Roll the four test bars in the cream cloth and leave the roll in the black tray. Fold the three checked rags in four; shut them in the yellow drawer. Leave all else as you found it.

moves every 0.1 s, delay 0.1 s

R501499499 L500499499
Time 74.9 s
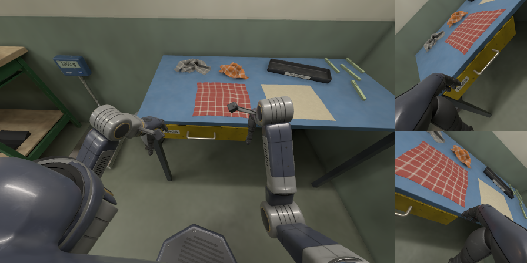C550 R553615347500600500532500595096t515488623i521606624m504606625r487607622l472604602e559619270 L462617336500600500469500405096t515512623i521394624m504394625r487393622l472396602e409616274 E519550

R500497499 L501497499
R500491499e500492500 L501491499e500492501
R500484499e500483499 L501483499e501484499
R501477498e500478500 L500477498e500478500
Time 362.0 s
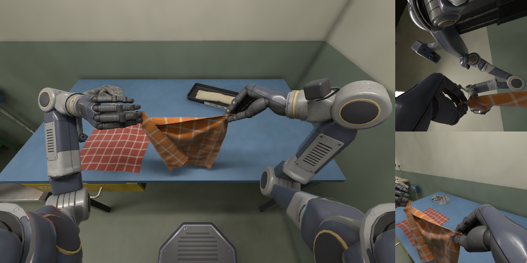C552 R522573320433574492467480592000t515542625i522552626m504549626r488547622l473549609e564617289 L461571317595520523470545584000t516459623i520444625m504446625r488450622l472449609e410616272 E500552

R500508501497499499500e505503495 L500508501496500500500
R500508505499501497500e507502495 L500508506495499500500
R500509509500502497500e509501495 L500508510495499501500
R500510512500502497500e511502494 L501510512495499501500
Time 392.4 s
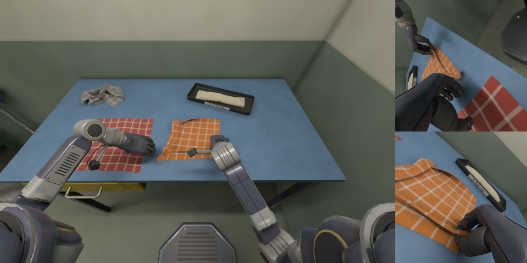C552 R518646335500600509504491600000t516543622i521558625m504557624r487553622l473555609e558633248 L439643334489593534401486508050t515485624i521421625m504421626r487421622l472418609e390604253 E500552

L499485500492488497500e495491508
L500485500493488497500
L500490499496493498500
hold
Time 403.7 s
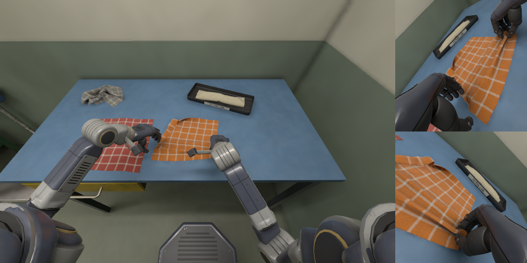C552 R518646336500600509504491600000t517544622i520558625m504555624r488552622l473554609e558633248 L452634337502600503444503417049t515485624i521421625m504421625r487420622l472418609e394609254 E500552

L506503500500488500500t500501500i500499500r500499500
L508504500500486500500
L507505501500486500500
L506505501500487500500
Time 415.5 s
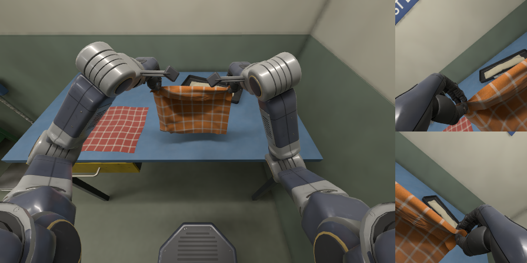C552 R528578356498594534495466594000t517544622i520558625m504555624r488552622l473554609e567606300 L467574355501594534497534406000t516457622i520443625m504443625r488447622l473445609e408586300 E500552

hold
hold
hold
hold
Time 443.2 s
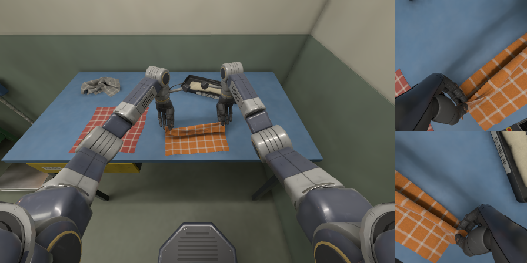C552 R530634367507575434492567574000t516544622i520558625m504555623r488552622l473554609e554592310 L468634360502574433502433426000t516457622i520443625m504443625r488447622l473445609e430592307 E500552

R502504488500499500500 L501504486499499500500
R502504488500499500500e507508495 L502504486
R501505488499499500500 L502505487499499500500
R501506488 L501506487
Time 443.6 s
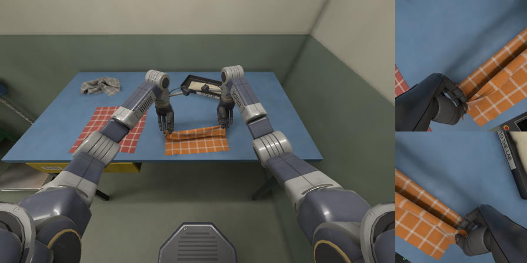C552 R530636363508574433492567574000t516544622i520558625m504555623r488552622l473554609e557597307 L469636355503574433503432426000t516457622i520443625m504443625r488447622l473445609e427595305 E500552

R502507487503500500500 L500508486503500500500
R502508486506500501500 L500508484506500500500
R502508485507500501500 L501508484508500501500
R502508487508500501500 L501508487508500501500
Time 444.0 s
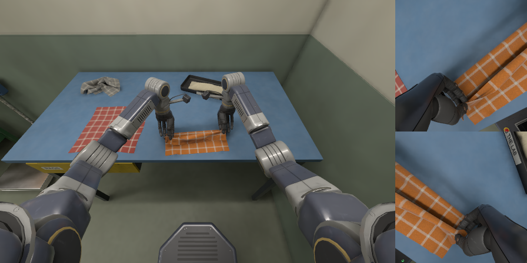C552 R531640358508577436491564576000t516544622i520558625m504555623r488552622l473554609e559604302 L469640349504576436504435424000t516457622i520443625m504443625r488447622l473445609e424601299 E500552

R501507490510500501500 L501507490510500500500
R500505492512500501500 L501505492512500500500
R501504492513500502500 L501504492513500501500
R501504493514500502500 L500503493514500501500e491512482
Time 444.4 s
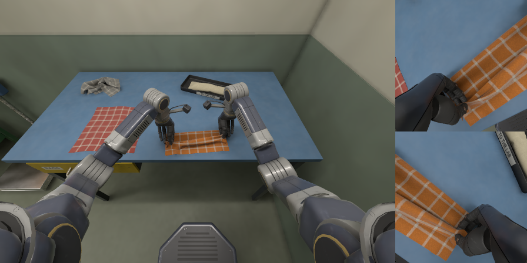C552 R531643354506586449490552585000t516544622i520558625m504555623r488552622l473554609e563614293 L469643346503586448504448414000t516457622i520443625m504443625r488447622l473445609e421608292 E500552

R501503494514500501500 L500503494514500501500
R500502495513500501500 L501503494513500501500
R500502495512500502500 L501502495512500500500
R501502496511500502500 L500502496512500500500
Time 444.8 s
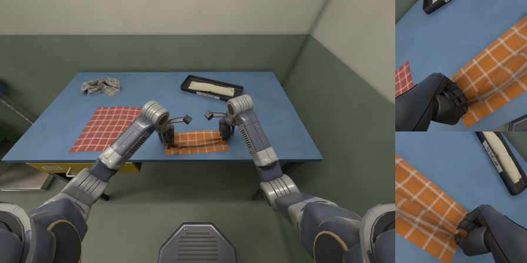C552 R531645353504595468489532594000t516544622i520558625m504555623r488552622l473554609e564622282 L469645344502595467505467406000t516457622i520443625m504443625r488447622l473445609e418614283 E500552

R501502496511500501500 L500502496511500501500
R501502496511500501500 L500502497510500501500
L500501498506500500500
R500500499502500500500 L500501498502500500500
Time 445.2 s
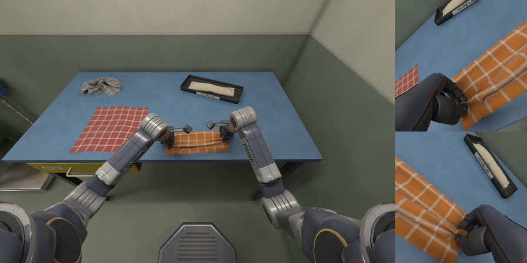C552 R531646352502599485488515598000t516544622i520558625m504555623r488552622l473554609e564627272 L469646344501599484505484401000t516457622i520443625m504443625r488447622l473445609e417619275 E500552

hold
hold
hold
hold
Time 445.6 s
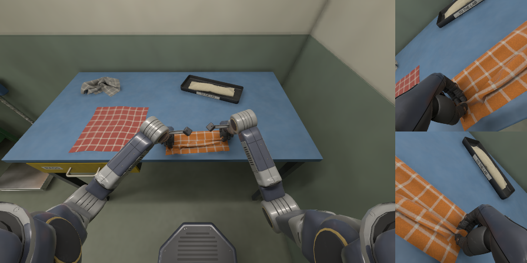C552 R531646352502599486488514598000t516544622i520558625m504555623r488552622l473554609e564627271 L469646344501599486505486401000t516457622i520443625m504443625r488447622l473445609e417619274 E500552

R500496504493500499500 L500497504493500500500
R500493508487500499500 L499494508487500500500
R500492510485500499500 L499492510485500499500
R500492509485500498500 L500491509485500499500
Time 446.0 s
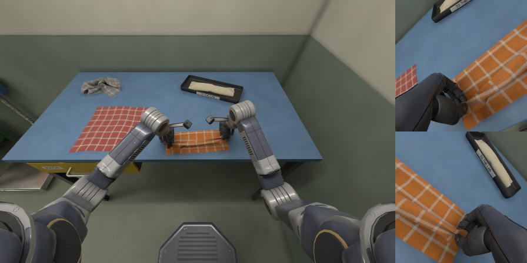C552 R531644354503596474488526596000t516544622i520558625m504555623r488552622l473554609e564624279 L469644346501597474505474404000t516457622i520443625m504443625r488447622l473445609e417616280 E500552

R499491506485500498500 L500491506485500499500e504479528
R499491504486500498500 L499492504485500499500
R500492504486500498500 L499491504485500499500
R500492504485500499500 L500492504485500499500
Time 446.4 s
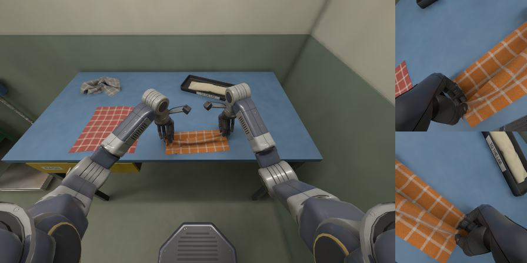C552 R531640356506588453490548587000t516544622i520558625m504555623r488552622l473554609e563614292 L469641348503588452505452413000t516457622i520443625m504443625r488447622l473445609e419608292 E500552

R500492503485500499500 L500493503486500500500
R500493502486500498500 L500493502486500500500
R500495502486500498500 L500494502486500499500
R500497500486500498500 L500496501486500499500
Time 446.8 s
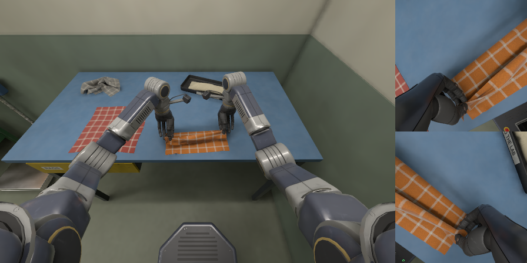C552 R531637357508574434491567574000t516544622i520558625m504555623r488552622l473554609e559604302 L469637348503574433504433426000t516457622i520443625m504443625r488447622l473445609e424601300 E500552

R501500495488500499500 L500500496488500499500
R501502491491500499500 L500502491491500500500
R501502492495500499500 L500502492495500500500
L500500496
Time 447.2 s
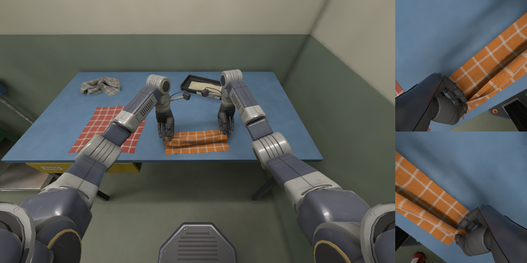C552 R531637355509562422493579561000t516544622i520558625m504555623r488552622l473554609e556597307 L469637346504562422503422438000t516457622i520443625m504443625r488447622l473445609e428597304 E500552

hold
hold
hold
R500494502507500501500 L500494502507500501500
R500488505513500501500 L500489506513501501500
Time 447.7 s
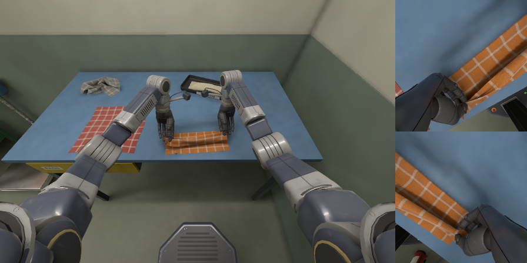C552 R531637354509562422493579561000t516544622i520558625m504555623r488552622l473554609e556597307 L469637346504562421503421438000t516457622i520443625m504443625r488447622l473445609e428597304 E500552

R500487506515501502500 L499488508515501500500
R499489509515501502500e510506495 L499489509515500500500
R499491511515500502500 L499491512515500501500
R499493513515500502500 L498493514515501501500e491499497
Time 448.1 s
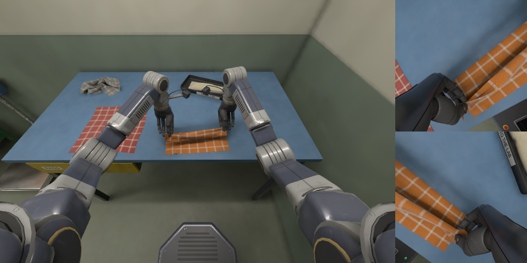C552 R531633359507577437491564577000t516544622i520558625m504555623r488552622l473554609e560602304 L469633351503577436503436423000t516457622i520443625m504443625r488447622l473445609e424598302 E500552

R499495513515501501500 L498495514515501501500e491500496
R498496514515501501500 L498496515516500500500e493502495
R498498516515500502500 L498498518515500500500
R498500519515500502500 L498500521514500501500
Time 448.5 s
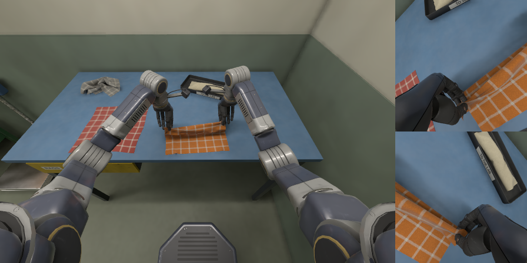C552 R530631366505590456491544589000t516544622i520558625m504555623r488552622l473554609e562605301 L468631358502590456503456410000t516457622i520443625m504443625r488447622l473445609e421599300 E500552

R498502522514500502500 L498502525515500501500
R498503524514500502500 L498503527515500500500
R498503524515500501500 L497504526514500500500
R498504522514500501500 L497504524514500500500
